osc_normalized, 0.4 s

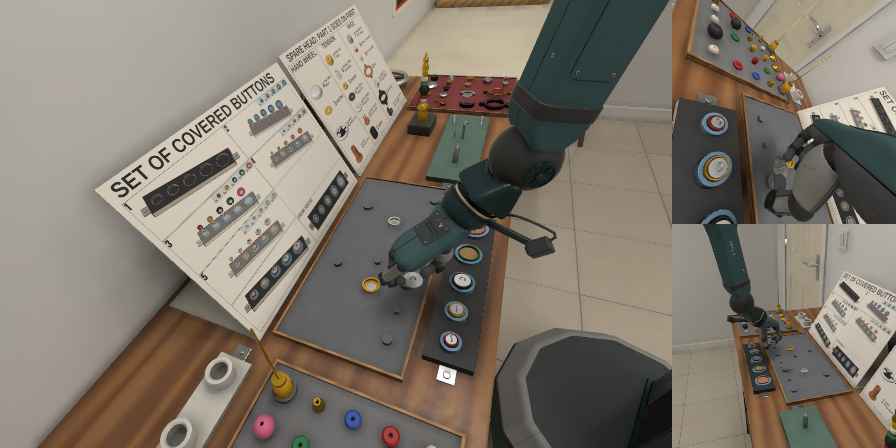R 423 357 40, 20 -8 -98, 51 86 3, 13, tips 17 27 106, 17 66 108, 6 43 67. Camera 253 643 474, 55 -49 -68, -74 -67 -12

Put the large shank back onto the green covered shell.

[-0.126, -0.424, 0.023, 0.007, -0.003, -0.128, 0.80, 0.000, 0.000, 0.000, 0.000, 0.000, 0.000, 0.000, 0.000, 0.000]
